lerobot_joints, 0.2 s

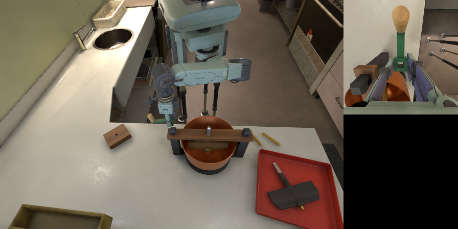R joints -11 117 74 84 63 105 27, 626 -309 1050, -1 -3 -100, -95 31 0, 30. Torso joints 587. Base. Camera 1110 -326 1672, -63 4 -77, 21 97 -12
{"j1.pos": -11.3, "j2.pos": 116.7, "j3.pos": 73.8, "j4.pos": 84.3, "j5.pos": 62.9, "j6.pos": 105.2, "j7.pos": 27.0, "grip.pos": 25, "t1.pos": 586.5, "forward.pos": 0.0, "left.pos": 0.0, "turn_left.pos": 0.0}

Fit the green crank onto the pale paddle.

{"j1.pos": -14.4, "j2.pos": 117.5, "j3.pos": 71.1, "j4.pos": 78.2, "j5.pos": 62.1, "j6.pos": 108.4, "j7.pos": 33.1, "grip.pos": 16, "t1.pos": 586.6, "forward.pos": 0.1, "left.pos": 0.0, "turn_left.pos": 0.0}
